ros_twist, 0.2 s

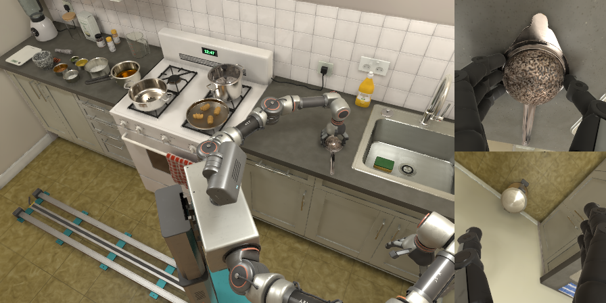R 566 -358 1190, 0 0 -100, 0 100 0, 126, tips 0 -75 145, 23 74 147, 0 74 147, -23 74 147. L 721 382 933, 0 0 -100, 88 -47 0, 78, tips 0 52 145, 23 -39 146, 0 -43 146, -23 -41 146. Base. Camera -22 -647 2301, 12 64 -76, 96 -27 -8

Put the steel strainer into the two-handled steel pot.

right_twist: {linear: {x: 0.000, y: 0.000, z: 0.000}, angular: {x: 0.00, y: 0.00, z: 0.00}}
right_gripper: {position: 0.126}
right_thumb: {thumb_x: 0.000, thumb_y: 0.000, thumb_z: 0.000}
right_index: {index_x: 0.000, index_y: 0.000, index_z: 0.000}
right_middle: {middle_x: 0.000, middle_y: 0.000, middle_z: 0.000}
right_ring: {ring_x: 0.000, ring_y: 0.000, ring_z: 0.000}
left_twist: {linear: {x: 0.000, y: 0.000, z: 0.000}, angular: {x: 0.00, y: 0.00, z: 0.00}}
left_gripper: {position: 0.062}
left_thumb: {thumb_x: 0.000, thumb_y: -0.112, thumb_z: -0.006}
left_index: {index_x: 0.000, index_y: 0.028, index_z: -0.004}
left_middle: {middle_x: 0.000, middle_y: 0.050, middle_z: 0.000}
left_ring: {ring_x: 0.000, ring_y: 0.040, ring_z: -0.005}
cmd_vel: {linear: {x: 0.000, y: 0.000}, angular: {z: 0.00}}
